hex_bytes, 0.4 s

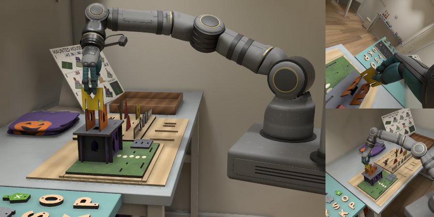R -184 199 1041, 0 100 -6, -11 -6 -99, 0, tips 13 31 105, 18 44 106, 3 43 106. Base. Camera 415, 0 23 97, 100 1 0

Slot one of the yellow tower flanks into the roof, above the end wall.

8067E88F7800800800FFF800800800800800800800800800800800800
